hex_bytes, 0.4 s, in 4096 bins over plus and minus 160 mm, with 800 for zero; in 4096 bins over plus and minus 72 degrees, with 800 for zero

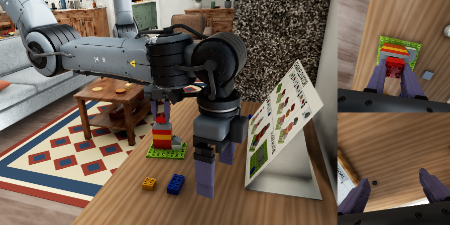R 71 308 407, 0 100 0, 50 0 86, 94. L -45 390 830, 0 100 0, 99 0 -17, 30. Base. Camera 1266, -2 41 91, 100 5 0

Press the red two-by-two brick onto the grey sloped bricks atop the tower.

8008008008008008000008097F787F800800800FFF800800800
